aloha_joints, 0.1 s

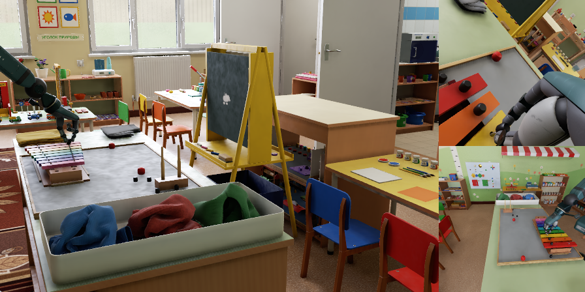R joints -78 13 122 8 -1, 161 497 103, 0 0 -100, 19 98 0, 3, tips 16 33 124, 16 58 126, 7 45 63. Torso joints 471. Base. Camera 1766 -511 534, -62 74 -25, 76 64 0
[-1.359, 0.235, 2.124, 0.135, -0.021, 0.03, 0.016, 0.033, 0.124, 0.016, 0.058, 0.126, 0.007, 0.045, 0.063, 0.471, 0.000, 0.000, 0.000]

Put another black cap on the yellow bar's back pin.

[-1.360, 0.246, 2.136, 0.108, -0.034, 0.00, 0.017, 0.043, 0.121, 0.018, 0.048, 0.123, 0.007, 0.045, 0.062, 0.471, 0.000, 0.000, 0.000]
